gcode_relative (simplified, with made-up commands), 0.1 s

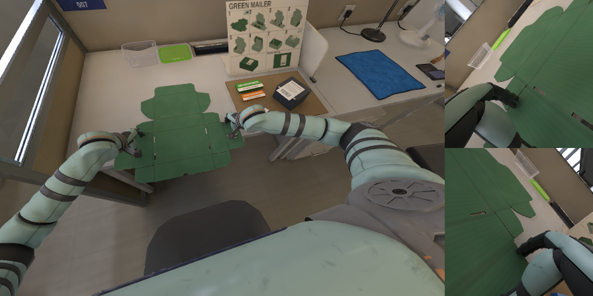R 488 -184 15, 1 0 -100, 99 15 1, 75, tips 14 -7 103, 17 78 106, 4 84 106. L 500 192 15, 2 0 -100, -98 20 -2, 81, tips 12 7 103, 18 -89 104, 5 -84 106. Base. Head -16 53. Camera 150 -20 551, 42 -17 -89, -28 -96 5

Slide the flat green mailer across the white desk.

T1 G91 G1 X3.5 Y0.4 Z9.3 A1.3 B0.5 C-0.2 S72.5
T1 M100 (thumb) -0.6 -2.4 0.8
T1 M100 (index) 0.1 2.9 0.1
T1 M100 (middle) -0.2 2.3 0.6
T2 G91 G1 X-1.6 Y-4.1 Z8.3 A0.0 B0.0 C0.0 S78.6
T2 M100 (thumb) 1.2 2.5 1.3
T2 M100 (middle) 0.2 -1.4 0.2
